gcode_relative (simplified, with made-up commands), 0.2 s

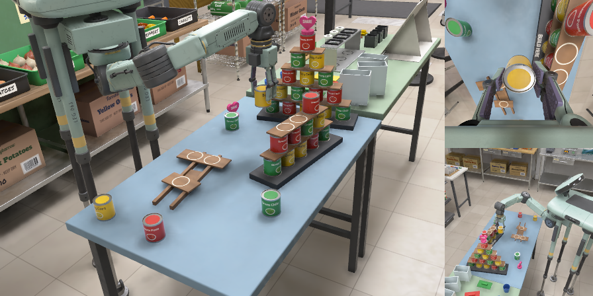R 551 366 225, -1 0 -100, 95 30 -1, 52. Base. Camera 1638 -418 769, -76 43 -48, 53 84 -8

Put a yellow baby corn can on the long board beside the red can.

G91 G1 X40.8 Y21.5 Z8.5 A-0.1 B-0.1 C-1.7 S42.9
